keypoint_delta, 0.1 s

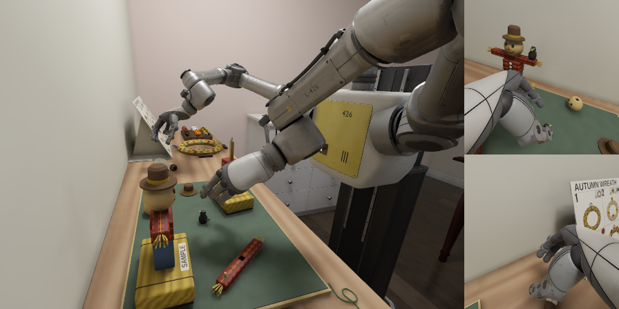R -262 218 818, -27 86 -44, -85 0 52, 50, tips 13 18 134, 26 84 136, 7 83 136, -11 43 71. L -36 247 471, -54 72 45, 64 0 77, 25, tips 14 -22 134, 16 -78 135, 7 -47 81, -11 -44 71. Base. Camera 1156, 1 31 95, 100 -3 0

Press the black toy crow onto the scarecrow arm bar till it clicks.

R500500500504500497496500502t500500500i500500500m500500500r500500500 L501518494492500493500500498t500498500i500503500m499500499r500500500 B500500500
